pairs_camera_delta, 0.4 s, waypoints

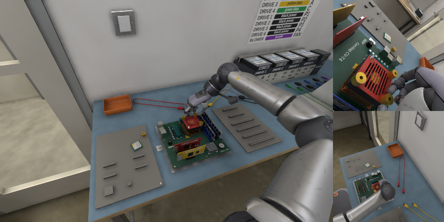R 115 20 605, 1 75 67, -99 9 -8, 11, tips 14 23 90, 14 56 92, 6 37 62, -8 34 55. Base. Head -30 42. Camera 477, 0 -74 -67

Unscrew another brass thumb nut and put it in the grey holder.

position x=+0 y=-3 z=+0 rotation rx=+0.7 ry=+27.7 rz=+25.8 grip=+1 thumb thumb_x=+0 thumb_y=-1 thumb_z=+0 index index_x=+0 index_y=+0 index_z=-1 middle middle_x=+0 middle_y=+0 middle_z=-1 ring ring_x=+0 ring_y=+0 ring_z=+0 | base forward=+1 left=+1 turn_left=+0.0 | head pan=-0.1 tilt=+0.0
